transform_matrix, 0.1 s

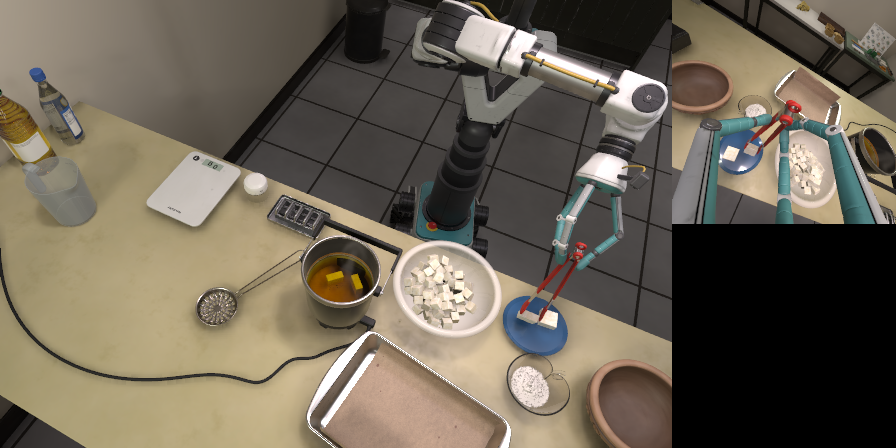R 690 96 277, 74 -20 -64, -26 -96 0, 11, tips 0 -27 198, 4 2 198, -4 3 199. Base. Camera 1233 -253 1040, -57 -9 -82, -20 98 3
matrix: 0.620 -0.265 0.738 0.690 -0.170 -0.964 -0.204 0.096 0.766 0.001 -0.643 0.277; gripper: 0.011; thumb: 0.000 -0.027 0.198; index: 0.004 0.002 0.198; middle: -0.004 0.003 0.199
base: 0.000 0.000 0.000

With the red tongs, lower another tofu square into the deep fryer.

matrix: 0.619 -0.270 0.737 0.690 -0.174 -0.963 -0.207 0.097 0.766 0.000 -0.643 0.301; gripper: 0.019; thumb: 0.000 -0.011 0.194; index: -0.015 -0.008 0.189; middle: 0.017 -0.010 0.188
